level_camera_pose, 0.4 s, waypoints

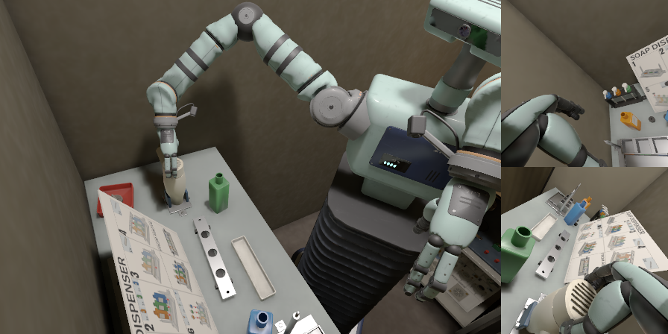R -167 607 614, 0 100 0, 13 0 -99, 52, tips 13 8 105, 19 72 105, 3 72 105. L 247 328 195, 0 100 0, 43 0 90, 81, tips 13 10 103, 18 -89 104, 3 -89 105. Base. Camera 767, 6 69 72, 100 -9 0
R458652403500600500513500401052t500500500i500500500m500500500 L562582299500600500543500590081t500500500i500500500m500500500 B500500500

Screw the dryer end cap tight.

R458652403500600500435500424037t502531493i499477497m501488498
